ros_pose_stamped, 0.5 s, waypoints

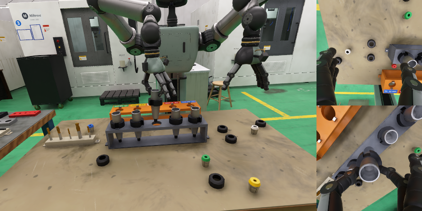R 515 -118 241, 1 1 -100, 61 79 2, 32, tips 0 -26 144, 23 84 143, 0 24 146, -23 83 143. L 564 234 266, 0 -1 -100, 0 -100 1, 126, tips 0 76 145, 23 -74 147, 0 -74 147, -23 -74 147. Base. Camera 1208 -100 450, -93 -1 -36, 1 100 -5
right_pose: {position: {x: 0.5148, y: -0.1184, z: 0.2405}, orientation: {x: 0.325, y: 0.946, z: 0.008, w: 0.002}}
right_gripper: {position: 0.0324}
right_thumb: {thumb_x: 0.0000, thumb_y: -0.0259, thumb_z: 0.1441}
right_index: {index_x: 0.0230, index_y: 0.0838, index_z: 0.1427}
right_middle: {middle_x: 0.0000, middle_y: 0.0242, middle_z: 0.1461}
right_ring: {ring_x: -0.0230, ring_y: 0.0833, ring_z: 0.1429}
left_pose: {position: {x: 0.5640, y: 0.2336, z: 0.2658}, orientation: {x: 1.000, y: 0.000, z: -0.001, w: 0.003}}
left_gripper: {position: 0.1261}
left_thumb: {thumb_x: 0.0000, thumb_y: 0.0757, thumb_z: 0.1449}
left_index: {index_x: 0.0230, index_y: -0.0740, index_z: 0.1466}
left_middle: {middle_x: 0.0000, middle_y: -0.0740, middle_z: 0.1466}
left_ring: {ring_x: -0.0230, ring_y: -0.0740, ring_z: 0.1466}
base: {forward: 0.0000, left: 0.0000, turn_left: 0.000}

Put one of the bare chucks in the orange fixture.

right_pose: {position: {x: 0.4453, y: -0.0479, z: 0.2805}, orientation: {x: 0.227, y: 0.974, z: 0.005, w: 0.003}}
right_gripper: {position: 0.0185}
right_thumb: {thumb_x: 0.0000, thumb_y: -0.0031, thumb_z: 0.1352}
right_index: {index_x: 0.0230, index_y: 0.0813, index_z: 0.1442}
right_middle: {middle_x: 0.0000, middle_y: -0.0116, middle_z: 0.1291}
right_ring: {ring_x: -0.0230, ring_y: 0.0776, ring_z: 0.1453}
left_pose: {position: {x: 0.5640, y: 0.2336, z: 0.2658}, orientation: {x: 1.000, y: 0.000, z: -0.001, w: -0.001}}
